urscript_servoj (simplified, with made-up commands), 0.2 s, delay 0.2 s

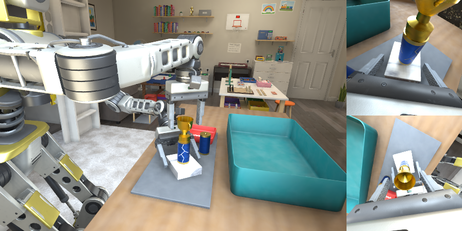R joints 87 26 -81 79 -94 98 125, 514 -117 165, 0 0 -100, -95 -31 0, 80. L joints 39 10 -51 79 -116 48 -35, 509 -103 30, 26 -78 -56, -95 -32 0, 104. Torso joints 351. Base. Camera 434 -677 384, 7 94 -33, 100 -7 2
right: servoj([1.5267, 0.4469, -1.4054, 1.3809, -1.6379, 1.7101, 2.1774])
right: rq_move(70)
left: servoj([0.6867, 0.1769, -0.8898, 1.3727, -2.0268, 0.8458, -0.6040])
left: rq_move(14)
set_torso([0.351])
set_base([0.000, 0.000, 0.0000])

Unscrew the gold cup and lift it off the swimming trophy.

right: servoj([1.5245, 0.4473, -1.4065, 1.3812, -1.6395, 1.7072, 2.1769])
right: rq_move(162)
left: servoj([0.6903, 0.1676, -0.8895, 1.3565, -2.0193, 0.8439, -0.6089])
left: rq_move(107)
set_base([0.000, 0.000, -0.0001])
